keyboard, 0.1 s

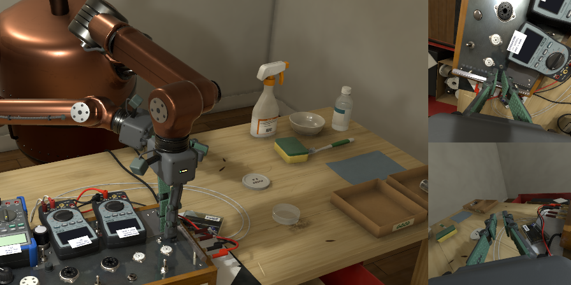R 12 722 1324, 93 17 -31, -32 0 -95, 18. L -39 750 1059, 0 100 0, -52 0 85, 13. Camera 1659, 3 47 88, 100 -7 0

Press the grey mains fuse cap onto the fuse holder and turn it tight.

L> a1 x13
